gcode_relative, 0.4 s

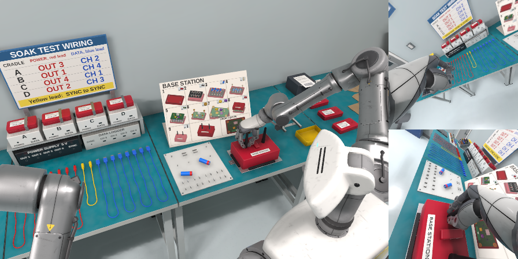R 600 -255 81, 1 0 -100, 60 80 0, 5, tips 17 39 134, 26 61 136, 6 60 135, -11 46 60. L 437 514 389, 0 0 -100, -100 0 0, 0, tips 27 -85 103, 30 -114 134, 6 -44 70, -11 -41 63. Base. Camera -112 455 998, 65 -40 -65, -54 -84 -1

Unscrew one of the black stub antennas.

T1 G91 G1 X-0.7 Y0.1 Z-0.2 A-0.1 B-0.2 C17.8 S0.0
T1 M100 (middle) 0.2 -1.2 0.0
T2 G91 G1 X0.6 Y-1.0 Z0.2
